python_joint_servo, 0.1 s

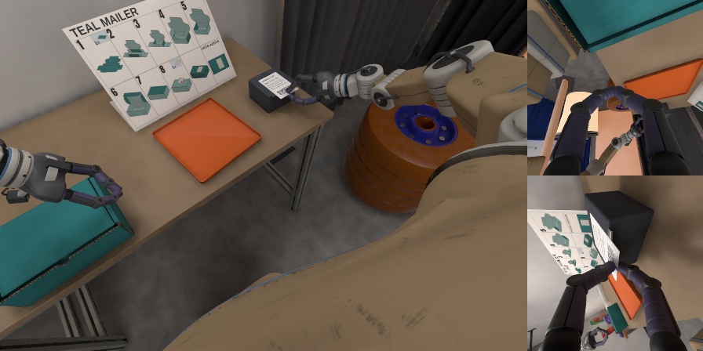R joints 58 55 -111 44 31 36 -73, 555 -472 79, 76 48 -43, -47 -4 -88, 0, tips 0 -7 146, 0 8 147. L joints 94 20 -106 76 -51 25 -39, 454 75 144, -6 -50 -86, 98 -19 4, 0, tips 0 5 145, 0 -5 146. Torso joints 535. Base. Head -34 57. Camera 77 -41 590, 44 -30 -84, -56 -83 0
right.servo_j([1.007, 0.966, -1.935, 0.761, 0.534, 0.628, -1.279])
right.gripper.move(0.000)
right.move_thumb(0.000, -0.007, 0.146)
right.move_index(0.000, 0.008, 0.147)
left.servo_j([1.641, 0.353, -1.851, 1.324, -0.894, 0.437, -0.680])
left.gripper.move(0.000)
left.move_thumb(0.000, 0.005, 0.145)
left.move_index(0.000, -0.005, 0.146)
torso.move(0.535)
base.move(0.000, 0.000, 0.000)
head.move(-0.599, 1.001)

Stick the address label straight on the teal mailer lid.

right.servo_j([1.007, 0.965, -1.935, 0.760, 0.533, 0.629, -1.278])
right.move_thumb(0.000, 0.019, 0.129)
right.move_index(0.000, -0.029, 0.120)
left.move_thumb(0.000, -0.020, 0.130)
left.move_index(0.000, 0.032, 0.119)
